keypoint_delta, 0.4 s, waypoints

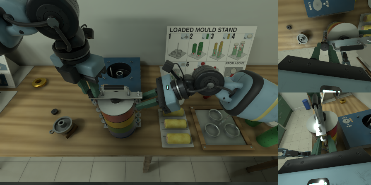R 3 347 247, -86 51 0, 0 -1 100, 21. L -142 285 244, -2 100 1, 94 2 -35, 26. Base. Head 0 50. Camera 1319, 0 77 64, 100 0 0

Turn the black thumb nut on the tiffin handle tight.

R500500500500500522500500480 L502501501463499495539501502 B500500500 E500500
